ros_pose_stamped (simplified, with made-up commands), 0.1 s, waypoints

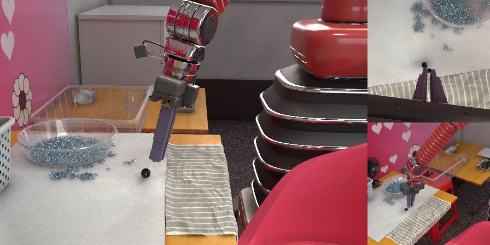R 544 524 153, 24 4 -97, -25 -96 -11, 8. Camera 474 1390 504, 2 -95 -31, -100 -2 1
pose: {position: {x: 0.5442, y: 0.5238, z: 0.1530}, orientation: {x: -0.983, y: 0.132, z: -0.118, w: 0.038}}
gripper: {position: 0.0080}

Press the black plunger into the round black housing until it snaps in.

pose: {position: {x: 0.5397, y: 0.5296, z: 0.1499}, orientation: {x: -0.984, y: 0.069, z: -0.166, w: 0.018}}
gripper: {position: 0.0003}
